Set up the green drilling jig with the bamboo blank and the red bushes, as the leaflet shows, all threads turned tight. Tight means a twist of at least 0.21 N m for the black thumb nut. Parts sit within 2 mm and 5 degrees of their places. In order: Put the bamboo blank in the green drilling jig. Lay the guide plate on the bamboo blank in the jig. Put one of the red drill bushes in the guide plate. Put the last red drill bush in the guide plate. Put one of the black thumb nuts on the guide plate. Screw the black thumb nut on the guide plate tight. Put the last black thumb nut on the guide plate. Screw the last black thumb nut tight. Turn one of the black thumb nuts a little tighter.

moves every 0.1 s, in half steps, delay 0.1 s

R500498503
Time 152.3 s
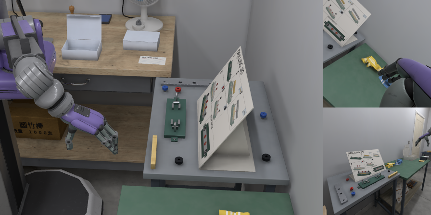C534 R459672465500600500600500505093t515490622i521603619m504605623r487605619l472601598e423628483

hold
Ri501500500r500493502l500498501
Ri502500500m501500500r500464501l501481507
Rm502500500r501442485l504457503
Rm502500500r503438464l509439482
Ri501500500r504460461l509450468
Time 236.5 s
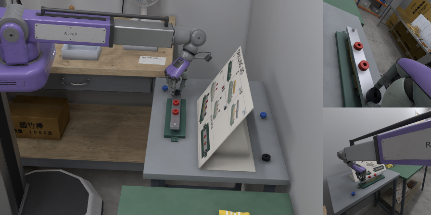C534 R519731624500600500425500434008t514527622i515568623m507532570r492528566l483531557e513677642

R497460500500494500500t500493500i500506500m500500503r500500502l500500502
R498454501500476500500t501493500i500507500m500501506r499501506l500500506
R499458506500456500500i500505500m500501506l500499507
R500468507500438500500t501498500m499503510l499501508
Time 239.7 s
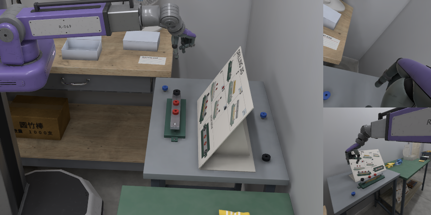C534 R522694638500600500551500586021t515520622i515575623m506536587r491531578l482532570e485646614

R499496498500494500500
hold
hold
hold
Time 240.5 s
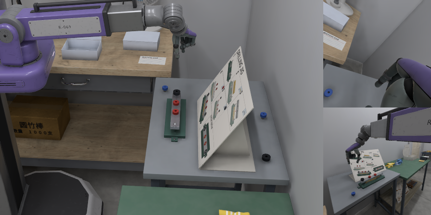C534 R522694636500600499545500589021t515520622i515575623m506536587r491531578l482532570e487646612

B501468507
B502462508
B503456510
B503450511
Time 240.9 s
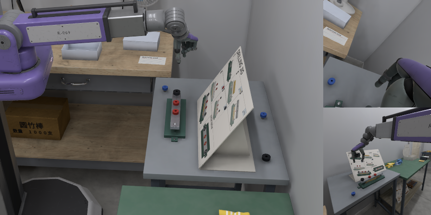C534 R523693625500600500543500590021t515520622i515575623m506536587r491531578l482532570e489646601

B502444513
B502440514
B503437514
B504433515
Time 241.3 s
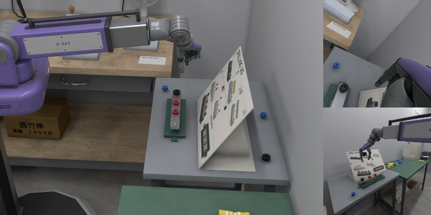C534 R525693608500600500539500592021t515520622i515575623m506536587r491531578l482532570e492646583

B504431515
B504429516
B504428516
B503429516
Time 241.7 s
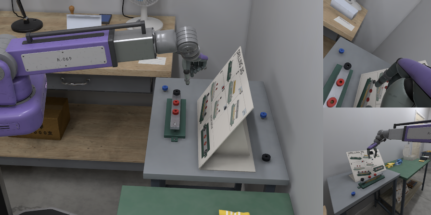C534 R529694585500600500535500594021t515520622i515575623m506536587r491531578l482532570e497646560

B503429516
B504430516
B504432516
B503434515
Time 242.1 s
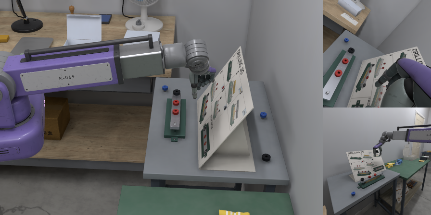C534 R534693563500600500530500595021t515520622i515575623m506536587r491531578l482532570e504646536

B503437514
B503442513
B503447512
B502452511
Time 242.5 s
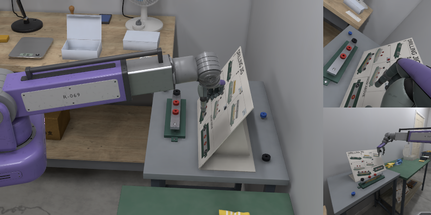C534 R540694544500600500526500597021t515520622i515575623m506536587r491531578l482532570e510646515

B502457510
B502463508
B501470506
B501478505
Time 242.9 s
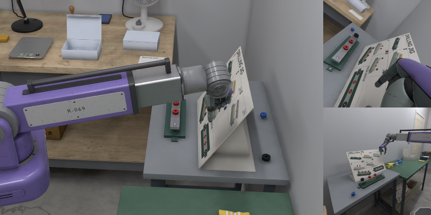C534 R544694532500600500523500597021t515520622i515575623m506536587r491531578l482532570e515646501

B501484504
B500491502
hold
hold
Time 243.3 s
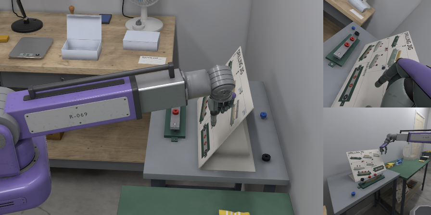C534 R545694528500600500523500597021t515520622i515575623m506536587r491531578l482532570e517646496

hold
hold
hold
R505504482t500499500i500502500
R509512464
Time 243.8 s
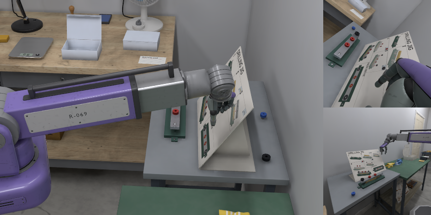C534 R545694528500600500523500597021t515520622i515575623m506536587r491531578l482532570e517646496

R519522443
R527530430
R544540423500498500500
R559548424
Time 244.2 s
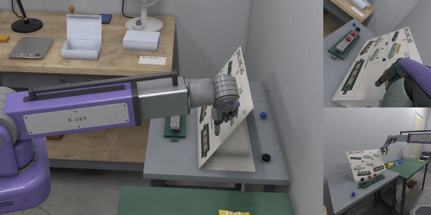C534 R548698519500600500523500597022t515519622i515577623m506536587r491531578l482532570e520649488

R576558445500498500500
R586562469500498500500
R590566496500496500500
R588564514500496500500
